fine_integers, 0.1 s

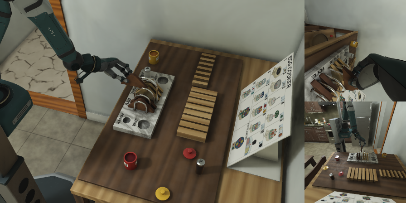R 367 -393 150, -3 -82 -57, 100 -1 -3, 10, tips 15 34 124, 21 59 126, 4 59 126. Base. Camera -528 -807 1066, 64 22 -73, 32 -95 0
36716,-39320,14975,16482,16490,-8949,962,1480,3433,12450,2097,5869,12573,363,5920,12561,0,0,0

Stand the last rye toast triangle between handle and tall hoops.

36684,-39228,12168,16486,16485,-8961,0,1536,3838,12346,2059,5596,12516,377,5765,12494,3,0,4
